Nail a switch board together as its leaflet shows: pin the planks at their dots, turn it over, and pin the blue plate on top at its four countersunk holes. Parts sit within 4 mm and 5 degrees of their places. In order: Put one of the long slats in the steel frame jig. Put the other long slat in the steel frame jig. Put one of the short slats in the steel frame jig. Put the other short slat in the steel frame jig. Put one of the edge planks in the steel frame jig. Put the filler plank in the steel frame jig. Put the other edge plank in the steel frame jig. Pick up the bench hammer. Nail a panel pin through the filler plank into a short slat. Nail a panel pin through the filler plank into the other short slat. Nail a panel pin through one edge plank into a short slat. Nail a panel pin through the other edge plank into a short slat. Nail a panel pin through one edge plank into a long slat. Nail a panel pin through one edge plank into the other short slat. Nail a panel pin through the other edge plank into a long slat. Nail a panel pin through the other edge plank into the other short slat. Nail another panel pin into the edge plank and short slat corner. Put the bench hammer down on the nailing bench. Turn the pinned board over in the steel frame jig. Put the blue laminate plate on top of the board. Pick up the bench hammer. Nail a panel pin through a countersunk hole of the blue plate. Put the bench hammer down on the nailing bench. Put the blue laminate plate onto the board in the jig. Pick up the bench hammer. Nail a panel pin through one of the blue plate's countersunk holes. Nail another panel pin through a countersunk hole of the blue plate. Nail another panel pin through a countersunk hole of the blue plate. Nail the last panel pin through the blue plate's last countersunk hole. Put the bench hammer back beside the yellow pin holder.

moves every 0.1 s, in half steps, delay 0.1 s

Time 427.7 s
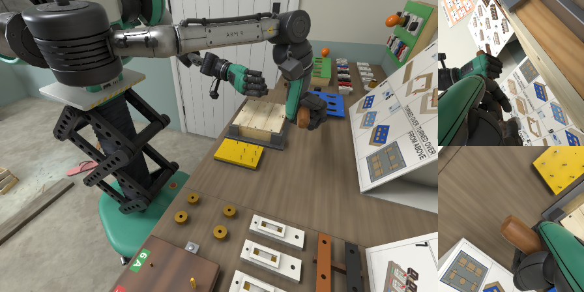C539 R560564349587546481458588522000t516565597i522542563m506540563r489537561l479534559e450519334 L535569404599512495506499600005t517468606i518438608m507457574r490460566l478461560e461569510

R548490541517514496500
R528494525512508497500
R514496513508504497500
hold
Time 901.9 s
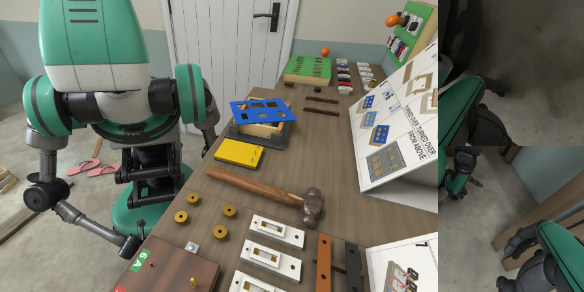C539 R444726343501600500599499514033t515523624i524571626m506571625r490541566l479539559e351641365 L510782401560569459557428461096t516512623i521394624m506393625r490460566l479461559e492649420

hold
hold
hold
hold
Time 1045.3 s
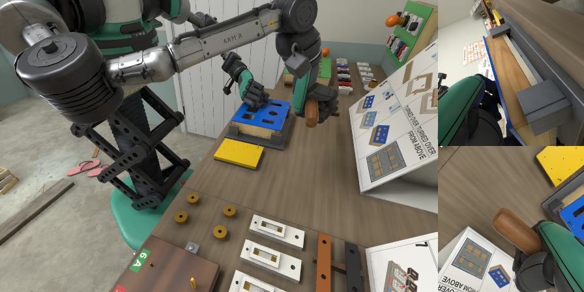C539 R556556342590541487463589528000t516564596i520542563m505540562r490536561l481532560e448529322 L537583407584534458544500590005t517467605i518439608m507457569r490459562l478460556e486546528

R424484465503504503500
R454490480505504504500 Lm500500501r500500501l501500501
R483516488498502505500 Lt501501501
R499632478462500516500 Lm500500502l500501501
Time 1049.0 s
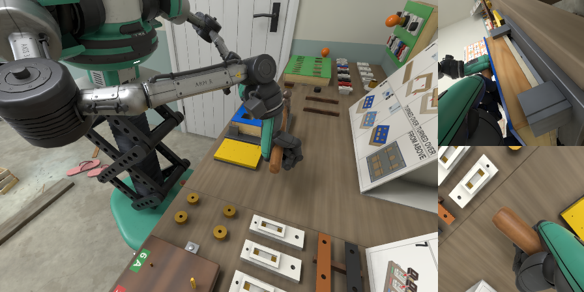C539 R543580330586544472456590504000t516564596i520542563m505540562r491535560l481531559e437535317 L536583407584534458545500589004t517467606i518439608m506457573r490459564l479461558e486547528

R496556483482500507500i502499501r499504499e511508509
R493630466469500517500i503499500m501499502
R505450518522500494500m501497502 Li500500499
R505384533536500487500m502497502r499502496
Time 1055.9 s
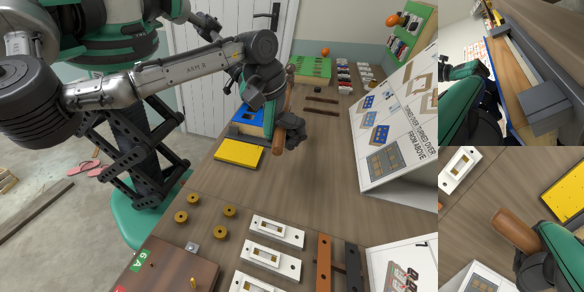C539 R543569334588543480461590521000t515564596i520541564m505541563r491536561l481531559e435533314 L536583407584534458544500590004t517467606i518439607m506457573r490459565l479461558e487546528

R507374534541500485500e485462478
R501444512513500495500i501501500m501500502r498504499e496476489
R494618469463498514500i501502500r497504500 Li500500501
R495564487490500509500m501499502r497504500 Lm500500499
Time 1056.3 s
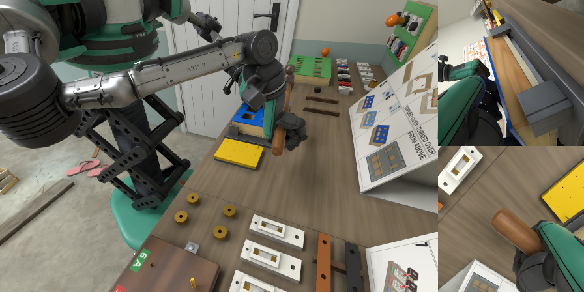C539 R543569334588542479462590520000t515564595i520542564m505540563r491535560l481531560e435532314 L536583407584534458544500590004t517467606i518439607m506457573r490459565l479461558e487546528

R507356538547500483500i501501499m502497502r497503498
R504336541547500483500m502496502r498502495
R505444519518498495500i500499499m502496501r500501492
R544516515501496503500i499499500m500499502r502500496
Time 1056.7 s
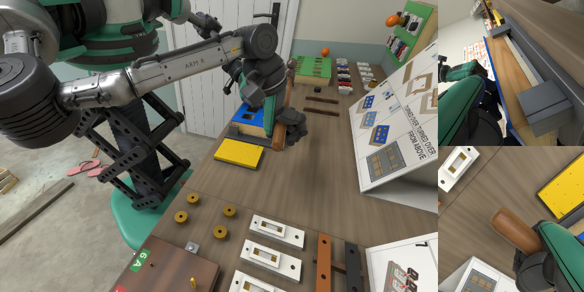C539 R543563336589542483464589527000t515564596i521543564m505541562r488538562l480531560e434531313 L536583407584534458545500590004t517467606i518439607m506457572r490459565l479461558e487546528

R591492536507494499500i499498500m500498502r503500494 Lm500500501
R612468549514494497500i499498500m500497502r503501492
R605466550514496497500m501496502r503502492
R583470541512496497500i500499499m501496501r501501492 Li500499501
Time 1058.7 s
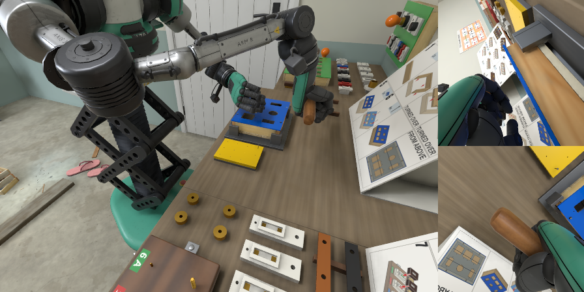C539 R561563352588542479462590523000t515564595i520541564m505541562r492537561l481532560e454530329 L530575385594524475526499597002t518466607i518440608m506457572r490460565l478460559e487567504

R467508516496508505500 L462526392496472485500
R470506513497508503500 L469548417497480488500
R475504513497506501500 L481568454499490493500
R480504511499504502500e499494497 L493572486
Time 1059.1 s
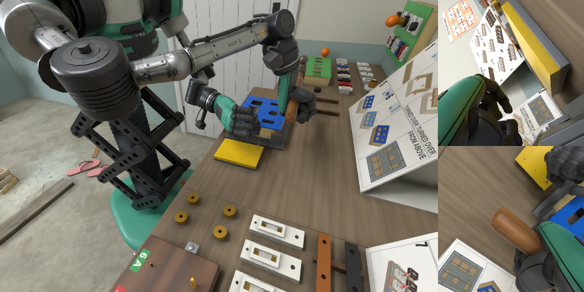C539 R554565355586542471462591518000t515564595i520541564m505541562r492537561l481532560e453531328 L524579365599514493507500600002t518466607i518440608m506456574r490460566l479461559e477579476

R484504511501504503500 L498560499
R490498507 L499536502
R494500504 L497518501
hold
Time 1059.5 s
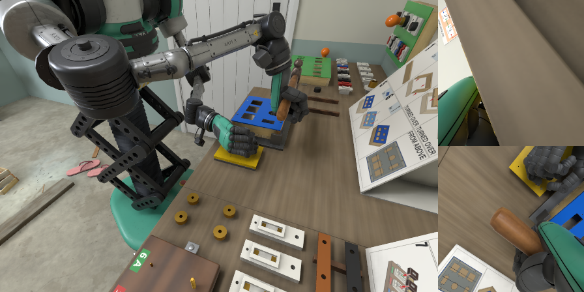C539 R551566357585542467461591516000t515564595i520541564m505541562r492537561l481532560e452530327 L523591363599513494506500600002t518466607i518440608m506456574r490460566l479461559e474580474

hold
hold
L503500499
L508502497
L511500496
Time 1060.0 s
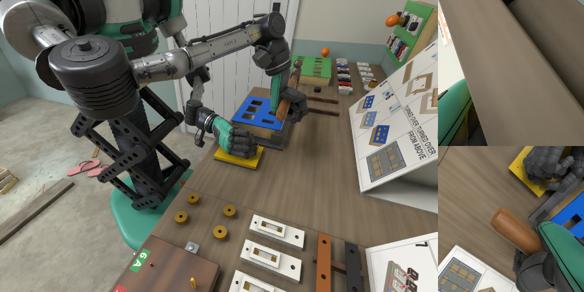C539 R551566357585542467461591516000t515564595i520541564m505541562r492537561l481532560e453530327 L523592363599513494506499600002t518466607i518440608m506456574r490460566l479461559e474580474

L507500499
L504500500
hold
hold
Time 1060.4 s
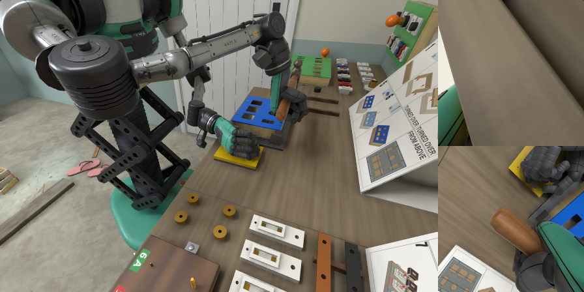C539 R551566356585542467461591516000t515564595i520541564m505541562r492537561l481532560e453530327 L524592362599513494506499600002t518466607i518440608m506456574r490460566l479461559e474580474

hold
Lt500496500i500505500
hold
Lt500496500i501505500
Li501505500
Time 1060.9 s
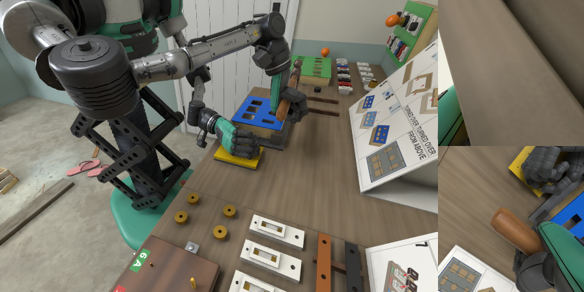C539 R551566357585542467461591516000t515564595i520541564m505541562r492537561l481532560e453530327 L525592362599513494506499600000t518462607i519444608m506456574r490460566l479461559e474580473

hold
Lt500497500
Lt500500499
Lt500499499i500501499m500500499r500500499l500500499
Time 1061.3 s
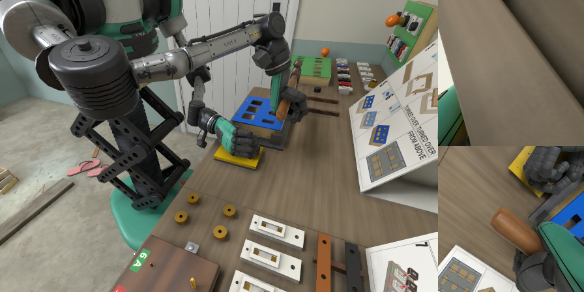C539 R551566357585542467461591516000t515564595i520541564m505541562r492537561l481532560e453530327 L524592362599513494506499600000t518461607i519448608m506456574r490460566l479461559e474580474

Lt500499499i500502499m500500497r500500498l500500498
hold
Lr500500498l500500498
Lm500500499
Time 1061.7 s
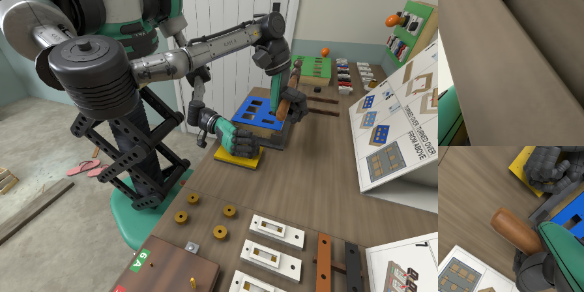C539 R551566356585542467461591516000t515564595i520541564m505541562r492537561l481532560e453530327 L524592362599513494506499600000t518461606i519449608m507456572r490460564l479460558e474580473

R505496504507498499500 L499494502
R512492507510498498500 L497490501
R523490512512496499500 L497482501
R528488516512496499500 L497472501
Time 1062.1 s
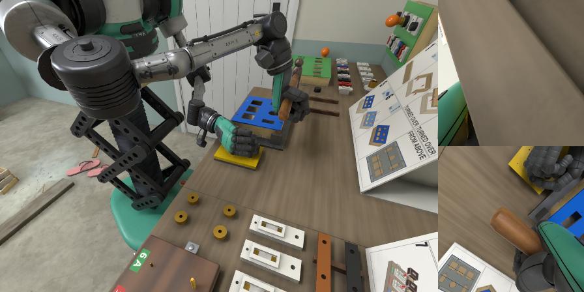C539 R553566357585542469462591517000t515564595i520541564m505541562r492537561l481532560e453530328 L524591362599513494506499600000t518461606i519449608m507456571r490460563l479460557e474580474

R533488519512496497500 L499450502
R539484521515494496500 L502432505m500500499
R541484520517494496500 L515428526498496499500e526490516
R541484520517494496500 L531442549500494500500e528488536
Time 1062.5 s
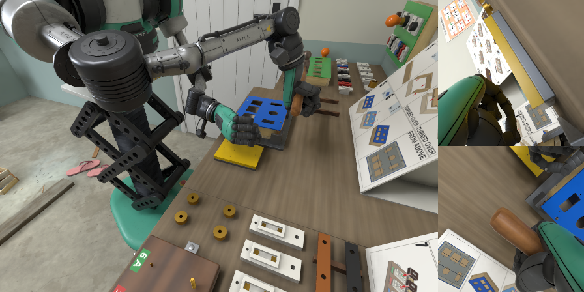C539 R561564361587542474463591520000t515564595i520541564m505541562r492537561l481532560e457529332 L525581363599513494506500600000t518460606i519449608m507456570r490460563l479460557e476579474

R541484522515494496500 L548466569500492500500e524488554
R542482523515492496500 L558484582500492500500
R539486521515492496500 L560496587500490500500
R535486520514494497500 L561498586499490502500
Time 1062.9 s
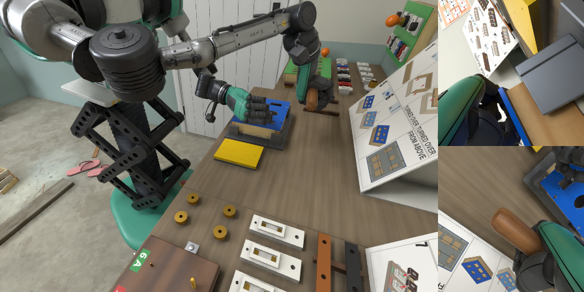C539 R570561366589541481464590525000t515564595i520541564m505541562r492537561l481532560e461528338 L535575378599514499501500600000t518460606i519449608m507456570r490460563l479460557e481577484

R530488517512496497500 L559498585499490502500
R529488515512496497500 L559498585500490500500
R523490512512496499500 L552500575500492500500
R519490511510496498500 L543506562498492499500e506478546
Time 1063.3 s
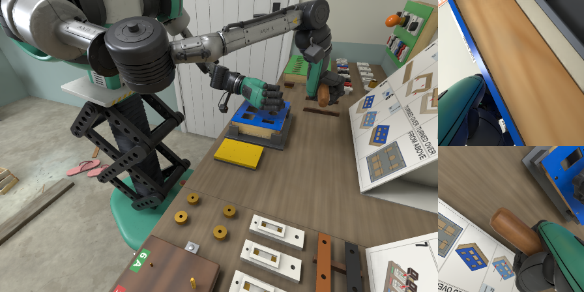C539 R576560369591540486465589528000t515564595i520541564m505541562r492537561l481532560e465527344 L547575395599514506494500600000t518460606i519449608m507456570r490460563l479460557e482573497

R514492508 L526516540e501488529
R510492507509498500500 L512522518
L503518503
hold
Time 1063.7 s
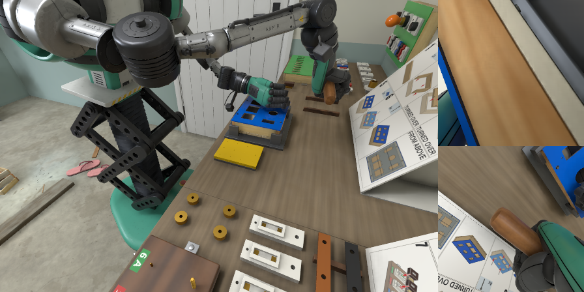C539 R580559371591539488465589530000t515564595i520541564m505541562r492537561l481532560e467526348 L552578402599514508492501600000t518460606i519449608m507456570r490460563l479460557e483570504

hold
hold
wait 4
L498500499493500501500i500502499r500499499
L499502497487500505500l500500499
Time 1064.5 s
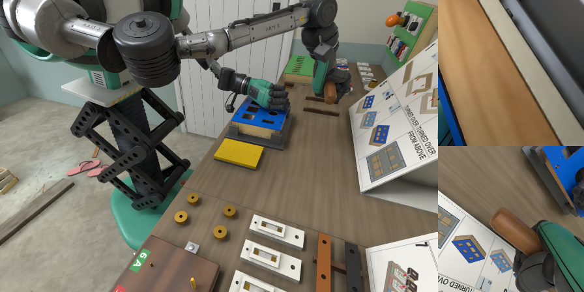C539 R580559371591539489465589530000t515564595i520541564m505541562r492537561l481532560e467526348 L552579402599514508492501600000t518460606i519449608m507456570r490460563l479460557e482571504

L499504497488500503500
L499504497m500500499
L498504499
R497496501 L497504501
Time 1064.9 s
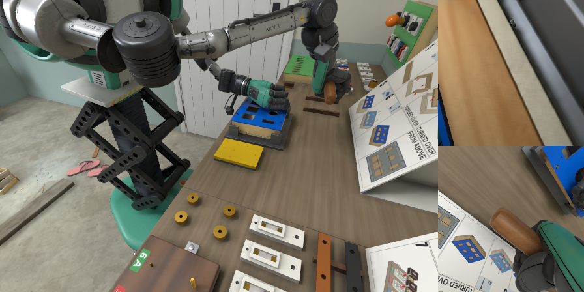C539 R580559371591539489465589530000t515564595i520541564m505541562r492537561l481532560e467526348 L552580402598517507491507599000t518461606i519449608m507456570r490459562l478460556e481572504

L497506501
L499506502
L500506500
L500508500
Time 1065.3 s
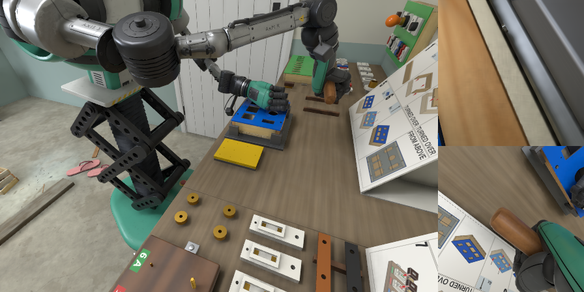C539 R579558371591539489465589530000t515564595i520541564m505541562r492537561l481532560e467526348 L552581402598517507491508599000t517461606i519449608m507456569r490459562l478460556e480572504

L498510499
L497510501
hold
hold
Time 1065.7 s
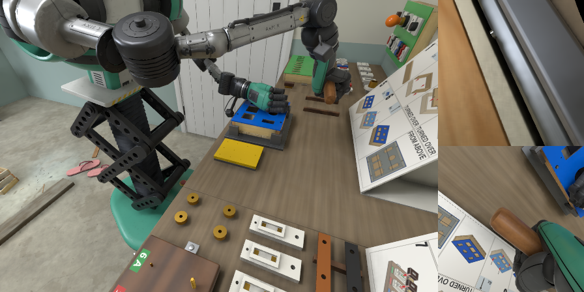C539 R579558371591539489465589530000t515564595i520541564m505541562r492537561l481532560e467526348 L552582402598517507491507599000t517461606i519449608m507456569r490459562l478460556e480572503

L500506500
hold
hold
R470490485497500503500
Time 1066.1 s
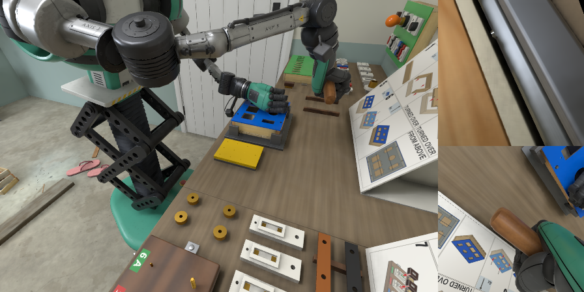C539 R579558371591539489465589530000t515564595i520541564m505541562r492537561l481532560e467526348 L552582402598518507491507599000t517461606i519449608m507456569r490459562l478460556e480572503

R437484468486502507500
R413480453479504508500
R408478451479504508500
R415480454481504509500
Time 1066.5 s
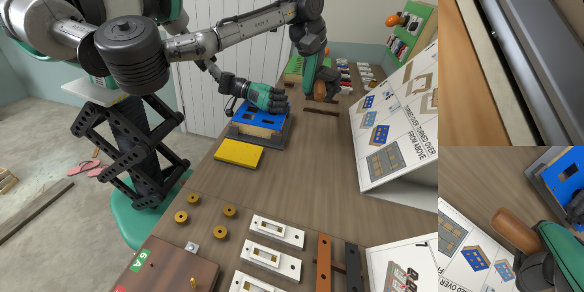C539 R569556366590540483463591520000t515564596i520541564m505541562r492537561l481532560e462526338 L552582402598518507491507599000t517461606i519449608m507456569r490459562l478460556e480572503

R433484464485504509500
R463490480493504506500
R485516489
R491630481e476550490
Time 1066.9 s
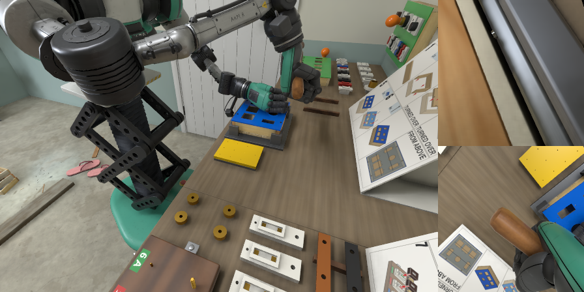C539 R555553358588541476460591508000t515564595i520541564m505541562r492536561l481532560e455525329 L552582402598518507491507599000t517461606i519449608m507456569r490459562l478460556e480572503

R484714471e465582491
R491570490i501501500m500499502r498502498e487526494
R509348519r497503497e523440503
R511320529m501498502r496503498
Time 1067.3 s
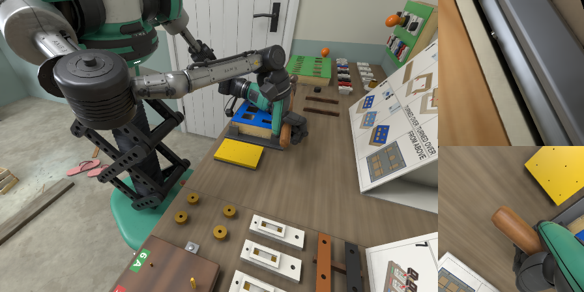C539 R554578354587542475459591510000t515564595i520542564m505541563r492536561l481531560e451534328 L552582401598518507491507599000t517461606i519449608m507456569r490459562l478460556e480572503

R509428519504498500500i501501499m502496502r496502496
R539510521513498499500i500500499m502496501r497502495
R581508540527496494500m502496501r499501494
R599502554532496492500
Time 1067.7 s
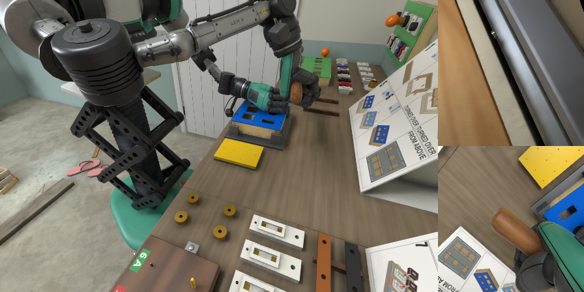C539 R558557359588541477460591510000t515564596i521542564m505541562r488537561l480532560e456526330 L552582402598518507491507599000t517461606i519449608m507456569r490459562l478460556e480572503

R592502553532494492500
R571500542527494492500
R551498529520496494500
R526498516513498495500
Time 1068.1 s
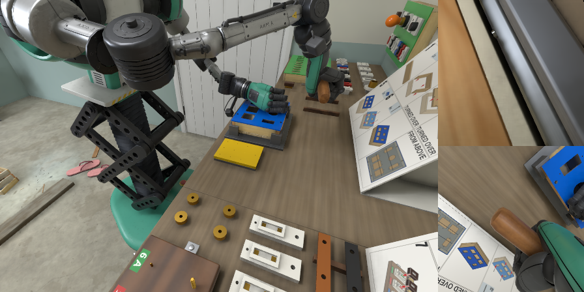C539 R576558369591540487464590525000t515564596i521542563m505541562r489537561l480532560e466526345 L552582402598518507491507599000t517461606i519449608m507456569r490459562l478460556e480572503

hold
hold
hold
hold
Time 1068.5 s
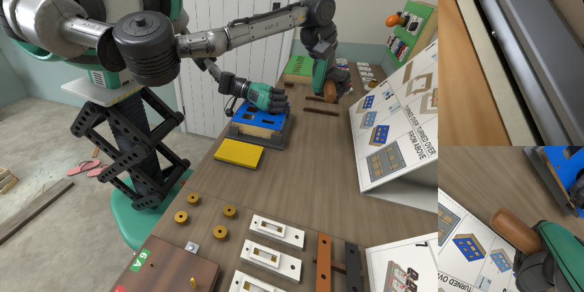C539 R579558371592538488466590527000t515564596i521542563m505541562r489537561l480532560e467526348 L552582402598518507492507599000t517461606i519449608m507456569r490459562l478460556e480572503

hold
hold
R502496501
hold
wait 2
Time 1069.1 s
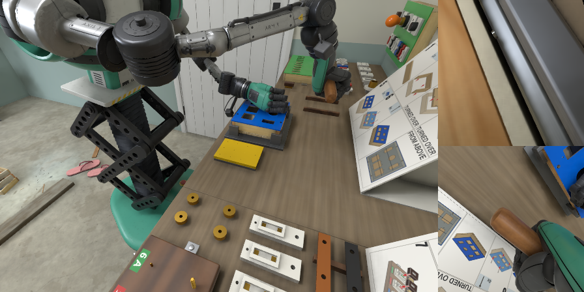C539 R580558371592538489466590527000t515564596i521542563m505541562r489537561l480532560e467525348 L552582402598518507492507599000t517461606i519449608m507456569r490459562l478460556e480572503

R468494484498502505500
R436488466490504509500
R411484450484504511500
R405482448482506512500
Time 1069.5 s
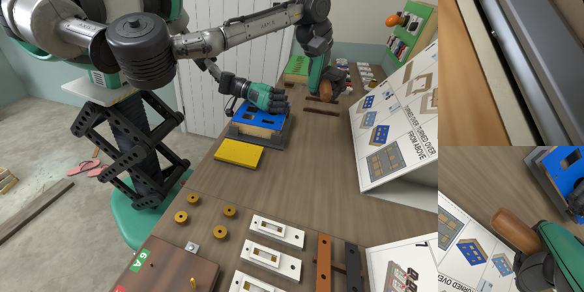C539 R574557368591540485464590523000t515564596i521542563m505541562r489537561l480531560e464526343 L552582402598518507492507599000t517461606i519449608m507456569r490459562l478460556e480572503

R413484453483506510500
R431486463487504510500e468486453
R459492478495504507500
R484518486
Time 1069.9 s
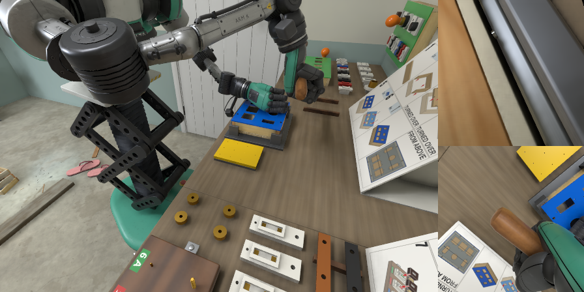C539 R557554359588542477459591511000t515564596i521542563m505541562r489537561l480531560e456525330 L552582402598518507492507599000t517461606i519449608m507456569r490459562l478460556e480572503

R491636481
R485722469505500502500
R492572488m500499502r501502497
R509344519i500499500r502503496
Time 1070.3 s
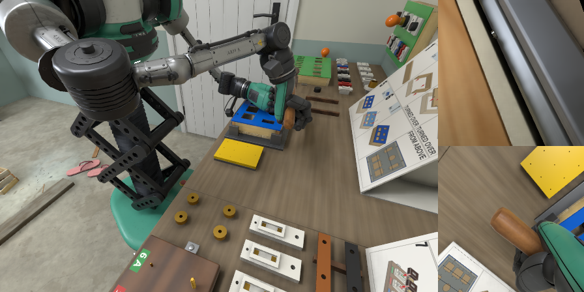C539 R554577355587543475458590510000t515564596i521542564m505541562r489536561l480531560e452534328 L552582402598518507491507599000t517461606i519449608m507456569r490459562l478460556e480572503

R513312530m500498502r503503496
R510422522m501496502r503502494
R541508520513498499500i500499499m501496501r502502493
R582510538527496492500m501495500r500501492
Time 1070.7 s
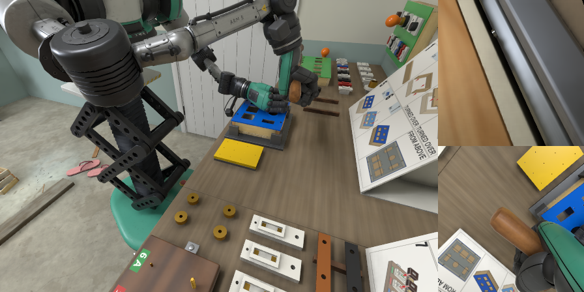C539 R555556358587543476458590510000t515564595i521542564m505541563r492537561l481532560e455526329 L552582402598518507492507599000t517461606i519449608m507456569r490459562l478460556e480572503

R599506554533494490500
R594502554530494491500
R575500544525496493500
R553500530522496494500
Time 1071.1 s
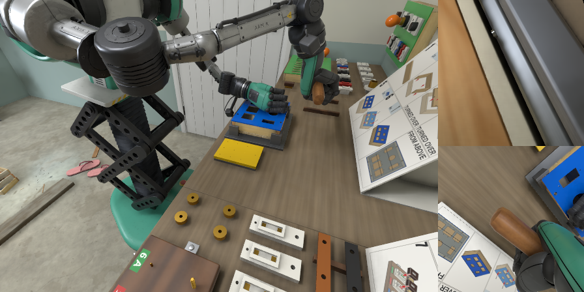C539 R573558367590542485462590522000t515564596i521542564m505541562r492536561l481532560e464526342 L552582402598518507492507599000t517461606i519449608m507456569r490459562l478460556e480572503

R526498516
R508496506
hold
hold
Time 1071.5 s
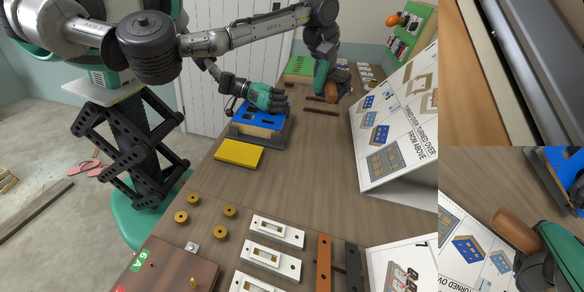C539 R580559371591541489464589528000t515564596i521542564m505541562r492536561l481532560e468526349 L552582402598518507492507599000t517461606i519449608m507456569r490459562l478460556e480572503

R500498500
hold
hold
R467486475492490503500
R437474450475482507500e466488424
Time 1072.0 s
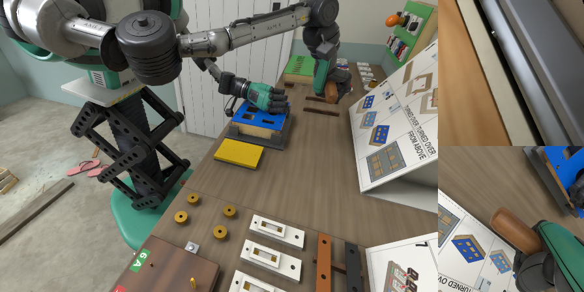C539 R580559371591540490464589528000t515564596i521542564m505541562r492536561l481532560e468526349 L552582402598518507492507599000t517461606i519449608m507456569r490459562l478460556e480572503

R421468437468478508500
R431470448473480508500
R457482468486486507500
R485514485
